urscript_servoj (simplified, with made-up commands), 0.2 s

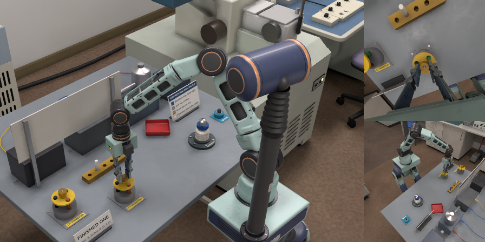R joints -1 34 43 104 -28 53 -120, 429 267 114, 0 0 -100, -6 -100 0, 26. Torso joints 373. Base. Camera -646 999 1317, 58 -55 -59, -67 -74 3
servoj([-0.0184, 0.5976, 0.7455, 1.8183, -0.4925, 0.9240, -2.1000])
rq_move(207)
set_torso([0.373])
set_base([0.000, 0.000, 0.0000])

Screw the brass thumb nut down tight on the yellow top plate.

servoj([-0.0257, 0.5934, 0.7353, 1.8190, -0.4845, 0.9210, -2.0613])
rq_move(225)
set_base([0.000, 0.000, -0.0001])
